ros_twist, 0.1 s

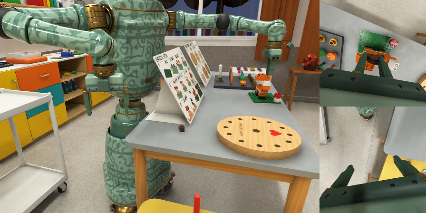R 334 -388 851, -1 0 -100, 68 74 0, 110. L 611 434 879, -1 0 -100, 50 -87 0, 31. Base. Camera 896 -775 1110, -61 71 -35, 76 65 -1

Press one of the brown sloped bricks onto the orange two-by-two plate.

right_twist: {linear: {x: 0.000, y: 0.000, z: 0.000}, angular: {x: 0.00, y: 0.00, z: 0.00}}
right_gripper: {position: 0.110}
left_twist: {linear: {x: 0.002, y: -0.001, z: -0.017}, angular: {x: 0.00, y: 0.00, z: 0.00}}
left_gripper: {position: 0.000}
cmd_vel: {linear: {x: 0.000, y: 0.000}, angular: {z: 0.00}}
